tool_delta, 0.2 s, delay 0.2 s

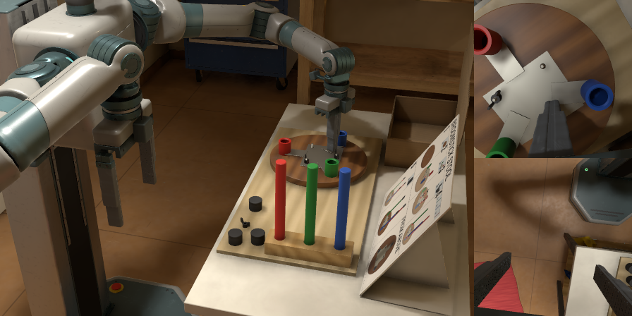R -196 614 937, 0 100 0, 30 0 95, 128. L 258 882 1597, -1 100 0, 67 1 74, 0. Base. Camera 944, -1 50 87, 100 2 0

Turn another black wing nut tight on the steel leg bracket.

R499500500 L450500500500500500500 B500500500
